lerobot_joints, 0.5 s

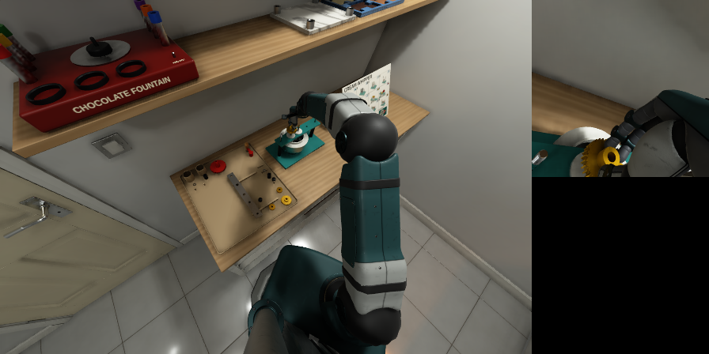R joints -31 45 75 23 0, 660 373 183, 0 0 -100, 86 51 0, 13, tips 15 29 124, 24 58 125, 6 56 125. Torso joints 704. Base. Head 26 58. Camera 2 203 782, 48 23 -85, 43 -90 0
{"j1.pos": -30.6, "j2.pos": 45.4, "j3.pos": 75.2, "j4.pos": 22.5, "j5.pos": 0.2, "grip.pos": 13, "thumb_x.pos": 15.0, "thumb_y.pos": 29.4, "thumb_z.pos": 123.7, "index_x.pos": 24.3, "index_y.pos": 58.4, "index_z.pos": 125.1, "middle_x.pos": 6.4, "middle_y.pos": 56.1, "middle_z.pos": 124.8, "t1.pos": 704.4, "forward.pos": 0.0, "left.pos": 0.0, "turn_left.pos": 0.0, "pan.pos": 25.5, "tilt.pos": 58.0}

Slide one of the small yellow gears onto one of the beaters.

{"j1.pos": -30.6, "j2.pos": 46.2, "j3.pos": 75.9, "j4.pos": 20.9, "j5.pos": 0.2, "grip.pos": 0, "thumb_x.pos": 15.7, "thumb_y.pos": 41.3, "thumb_z.pos": 120.7, "index_x.pos": 22.5, "index_y.pos": 50.4, "index_z.pos": 122.2, "middle_x.pos": 6.2, "middle_y.pos": 52.0, "middle_z.pos": 122.9, "t1.pos": 704.4, "forward.pos": 0.0, "left.pos": 0.0, "turn_left.pos": 0.0, "pan.pos": 25.4, "tilt.pos": 57.9}
